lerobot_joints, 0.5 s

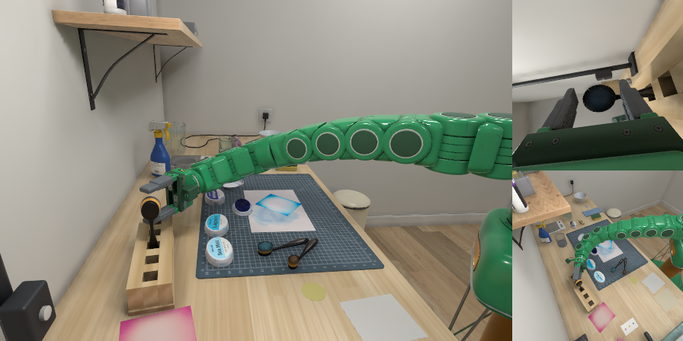R joints -36 31 14 5 -89 -31 -25, 783 538 147, -17 98 0, 0 0 -100, 68. Camera 266 851 460, 55 -75 -36, -79 -61 5
{"j1.pos": -36.4, "j2.pos": 31.1, "j3.pos": 14.5, "j4.pos": 5.4, "j5.pos": -89.4, "j6.pos": -31.0, "j7.pos": -25.0, "grip.pos": 72}

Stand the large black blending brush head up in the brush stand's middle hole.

{"j1.pos": -37.1, "j2.pos": 31.1, "j3.pos": 16.9, "j4.pos": 5.4, "j5.pos": -91.0, "j6.pos": -32.3, "j7.pos": -25.0, "grip.pos": 72}
